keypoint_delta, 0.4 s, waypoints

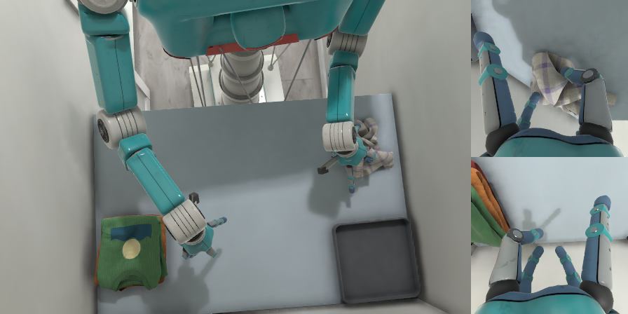R -85 988 -94, 8 95 -30, 74 -26 -62, 31, tips 0 -22 123, 83 0 119, 0 23 123, -23 0 123. L 345 1085 136, 45 88 -15, -88 47 11, 50, tips 0 32 123, 92 0 112, 0 -32 123, -97 0 108. Base. Camera 1932, 0 99 13, 100 0 0

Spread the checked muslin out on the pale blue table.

R500500500497501503503498498t500501501i502500499m500501500r500500500 L502504500503498500495503501t500495500i504500496m500504500r500500500 B500500500
